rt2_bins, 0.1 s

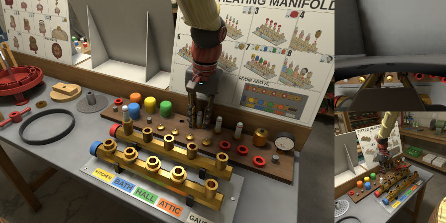R 617 -318 888, 0 0 -100, -26 -97 0, 25. Base. Camera 86 -332 1322, 78 17 -60, 21 -98 -2

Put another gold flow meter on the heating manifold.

0 127 129 132 128 128 128 221 128 128 128
